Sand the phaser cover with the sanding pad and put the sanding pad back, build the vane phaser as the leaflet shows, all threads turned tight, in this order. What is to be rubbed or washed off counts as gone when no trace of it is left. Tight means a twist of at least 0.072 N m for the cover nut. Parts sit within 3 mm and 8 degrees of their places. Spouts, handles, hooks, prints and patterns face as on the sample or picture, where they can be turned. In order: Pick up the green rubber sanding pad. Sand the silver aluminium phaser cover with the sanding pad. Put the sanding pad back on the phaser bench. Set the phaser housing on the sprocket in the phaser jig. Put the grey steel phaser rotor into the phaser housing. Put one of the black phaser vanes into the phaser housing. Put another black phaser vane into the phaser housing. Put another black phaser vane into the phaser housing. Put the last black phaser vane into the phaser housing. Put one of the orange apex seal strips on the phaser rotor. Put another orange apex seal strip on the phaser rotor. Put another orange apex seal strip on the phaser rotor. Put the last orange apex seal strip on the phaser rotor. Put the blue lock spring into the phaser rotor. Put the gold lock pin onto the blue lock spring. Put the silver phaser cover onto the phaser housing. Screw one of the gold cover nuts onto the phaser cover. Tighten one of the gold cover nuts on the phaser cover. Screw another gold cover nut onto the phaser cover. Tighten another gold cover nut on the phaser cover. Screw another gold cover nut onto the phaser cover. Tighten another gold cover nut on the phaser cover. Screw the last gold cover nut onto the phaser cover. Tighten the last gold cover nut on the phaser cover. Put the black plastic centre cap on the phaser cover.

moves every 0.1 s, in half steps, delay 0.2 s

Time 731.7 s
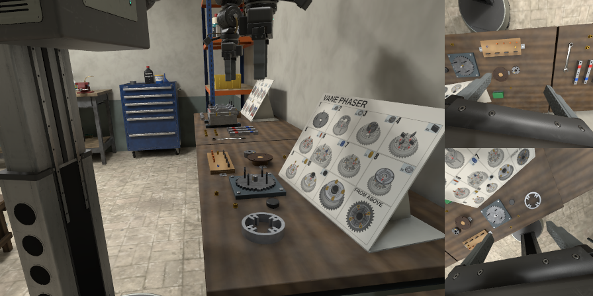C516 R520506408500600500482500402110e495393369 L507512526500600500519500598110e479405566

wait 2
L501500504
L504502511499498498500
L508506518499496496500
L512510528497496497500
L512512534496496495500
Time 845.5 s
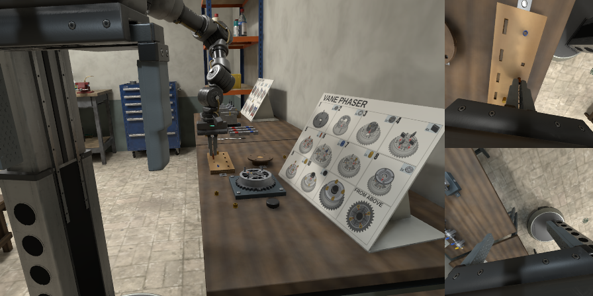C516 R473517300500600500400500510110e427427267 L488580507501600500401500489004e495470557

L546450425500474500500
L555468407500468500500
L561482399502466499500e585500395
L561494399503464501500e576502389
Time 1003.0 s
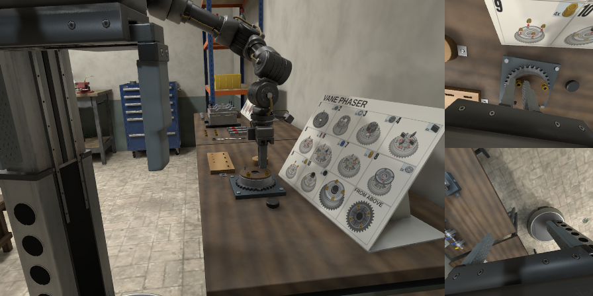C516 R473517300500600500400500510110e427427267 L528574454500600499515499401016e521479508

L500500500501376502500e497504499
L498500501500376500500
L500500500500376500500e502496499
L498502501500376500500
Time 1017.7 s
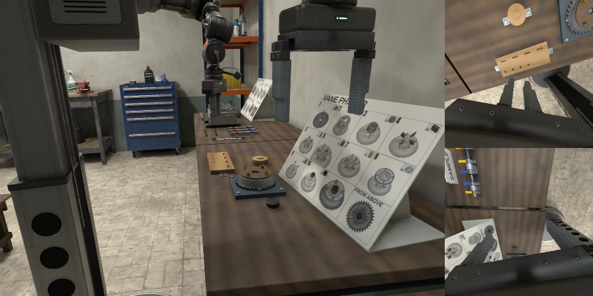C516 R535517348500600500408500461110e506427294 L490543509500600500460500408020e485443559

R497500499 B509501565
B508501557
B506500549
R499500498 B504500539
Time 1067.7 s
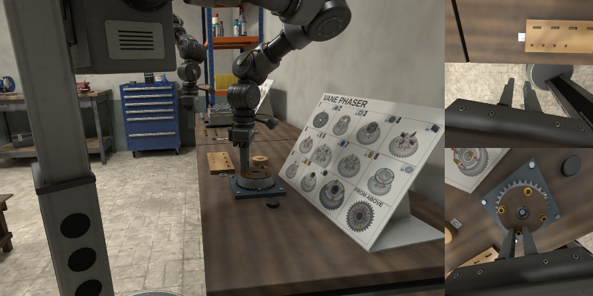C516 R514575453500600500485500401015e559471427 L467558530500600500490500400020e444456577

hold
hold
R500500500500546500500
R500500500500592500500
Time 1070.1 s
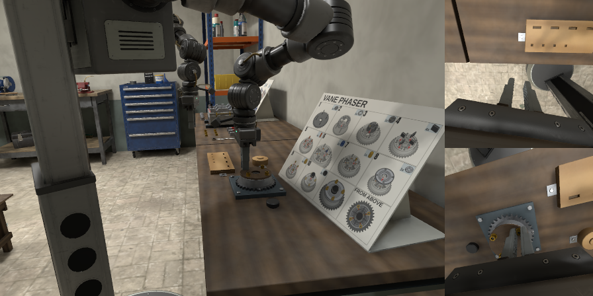C516 R514575453500600500500500600009e559482420 L467558530500600500490500401020e444456577

R500500500500598500500
R500500500500578500500
R500500500500566500500
R500500500500562500500e498494507
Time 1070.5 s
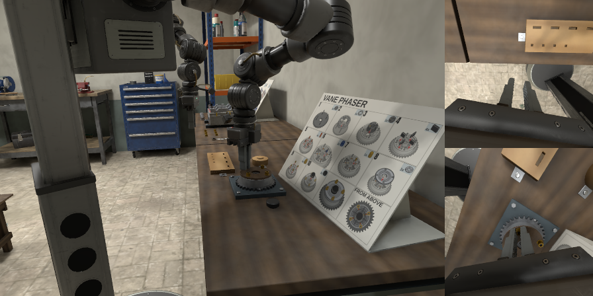C516 R514575453500600500568500573009e559482420 L467558530500600500490500400020e444456577

R500500500500548500500e500482513
R500500500500532500500
R500500500500522500500
R500500500500520500500
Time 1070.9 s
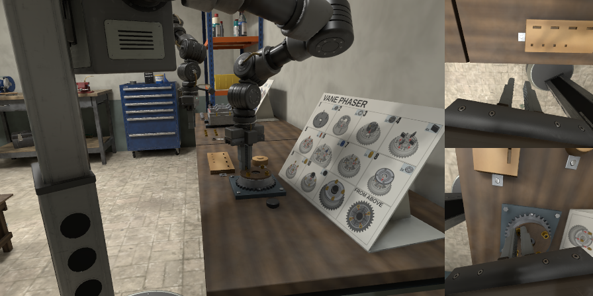C516 R514575452500600500590500543009e559481420 L467558530500600500490500400020e444456577

R500500500500522500500
R500500500500524500500e499498503
R500500500500538500500
R500500500500550500500
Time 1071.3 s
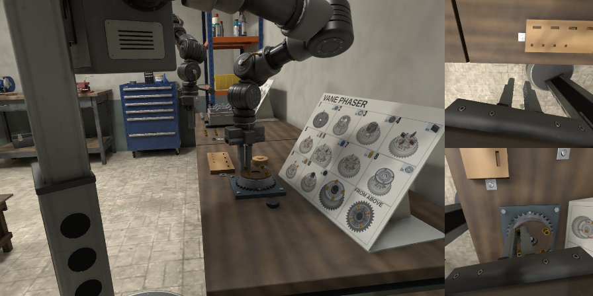C516 R514575452500600500596500528009e559481420 L467558530500600500490500401020e444456577

R500500500500546500500
R500500500500486500500
hold
hold
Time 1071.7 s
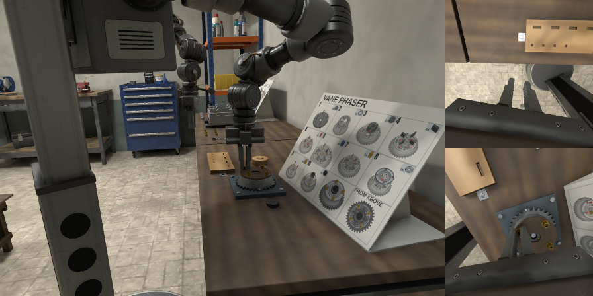C516 R514575453500600500600500501009e559481420 L467558530500600500490500400020e444456577

hold
hold
R500500500500522500500
R500500500500540500500
R500500500500532500500
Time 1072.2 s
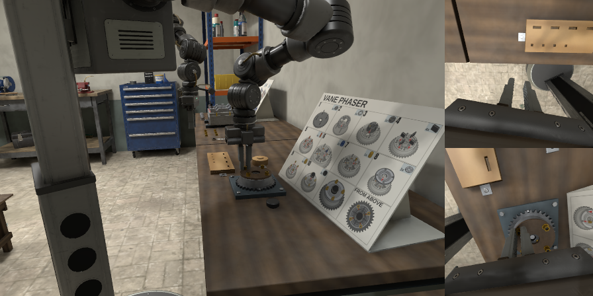C516 R514575453500600500599500515009e559481420 L467558530500600500490500401020e444456577

R500500500500514500500
hold
hold
R500500500500502500511
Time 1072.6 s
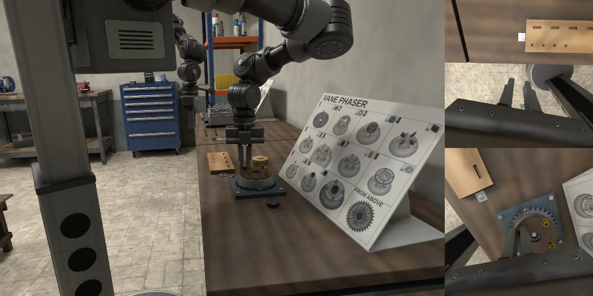C516 R514575453500600500600500497009e559482420 L467558530500600500490500401020e444456577

hold
hold
hold
hold
hold
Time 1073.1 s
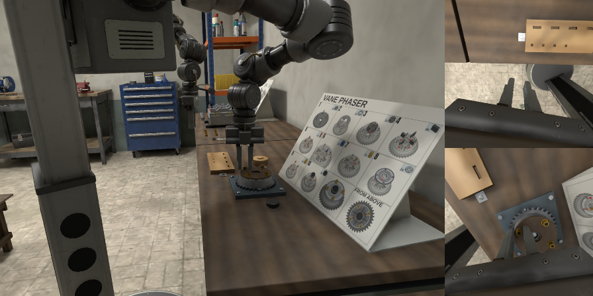C516 R514575453500600500600500496020e559482420 L467558530500600500490500401020e444456577

R500492500
R501482497500500500532
R505472490e508470499
R509468476e514458491
R518474454e520464466
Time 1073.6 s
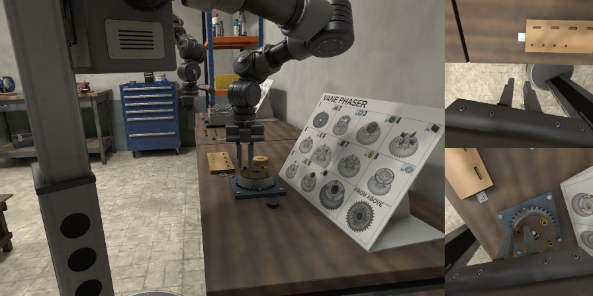C516 R514573452500600500600500496020e559481420 L467558530500600500490500401020e444456577

R527486431
R536496414
R540500406
R539504404
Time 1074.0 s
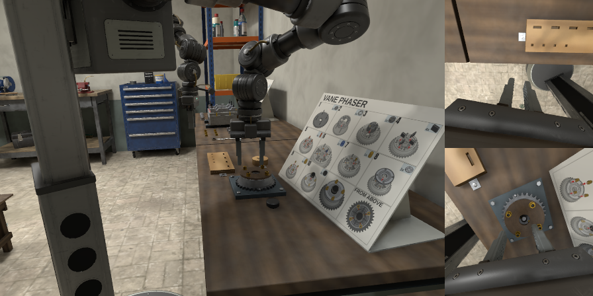C516 R519568442500600500600500496052e563475413 L467558531500600500490500400020e444456577

R536506407
R530516426
R522528446e494508428
R516540465
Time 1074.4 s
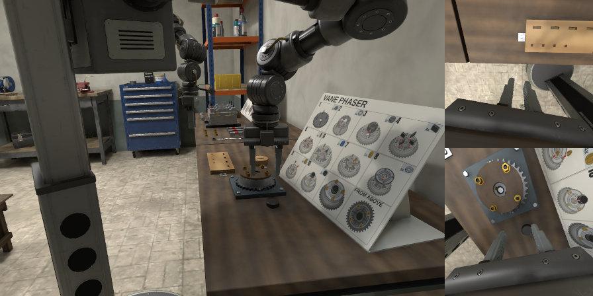C516 R526569423500600500600500496052e567474388 L467558530500600500490500401020e444456577

R510544480
R506538492
R501526497
R498512501
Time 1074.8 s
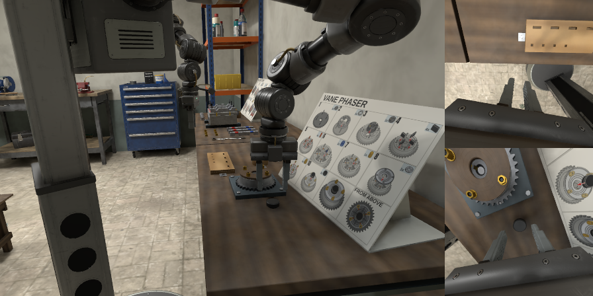C516 R529577416500600500600500496052e565477376 L467558530500600500490500400020e444456577

hold
R500500500
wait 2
R502506499
R501512497
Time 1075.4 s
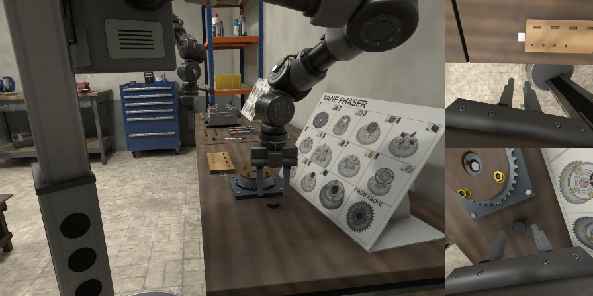C516 R529580416500600500600500496052e565480375 L467558530500600500490500401020e444456577

R501522497
R499528498
R499526498
R499520498
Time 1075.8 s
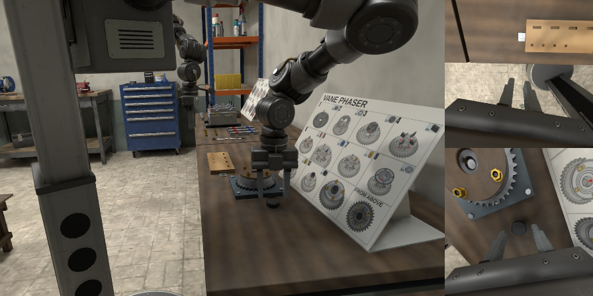C516 R529582416500600500600500496052e564481375 L467558530500600500490500401020e444456577

R500510500
hold
hold
R500500500500500500460
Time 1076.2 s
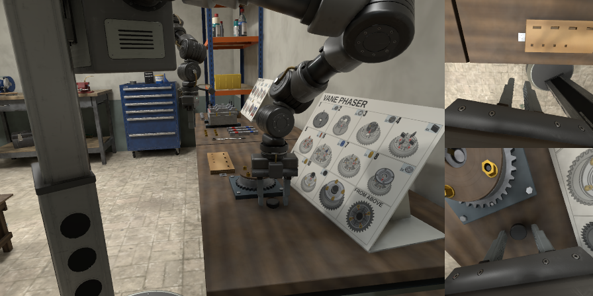C516 R529586416500600500600500496052e563484374 L467558530500600500490500401020e444456577

R500500500500500500460
R500500500500500500460
R499500498500500500460
R500500500500500500467
hold
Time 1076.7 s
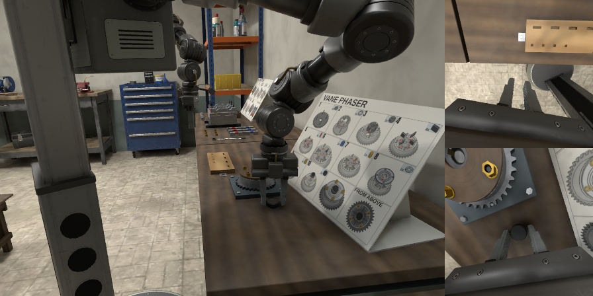C516 R530586416500600500600500496033e563484375 L467558530500600500490500400020e444456577

hold
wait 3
R499490498
R500478500
R498456501
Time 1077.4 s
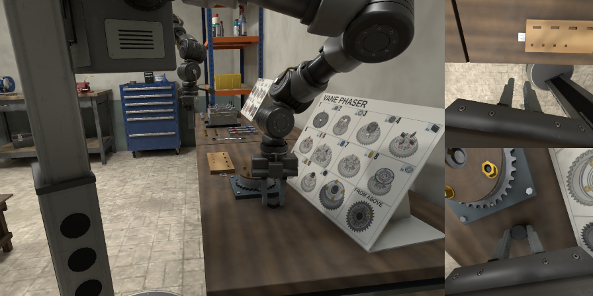C516 R530586416500600500600500496031e563484375 L467558530500600500490500401020e444456577

R498440505500498500500
R494430521500496500500e515452537
R490430544498494501500
R482446572498490501500
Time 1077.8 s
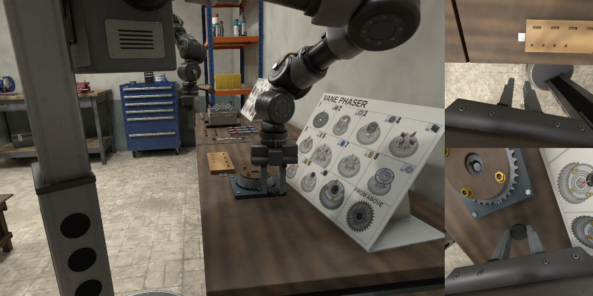C516 R529577416500600501600500497031e565480375 L467558530500600500490500400020e444456577

R477468593498488501500
R474486598500486500500
R475496593500486500500
R481504574500490500500
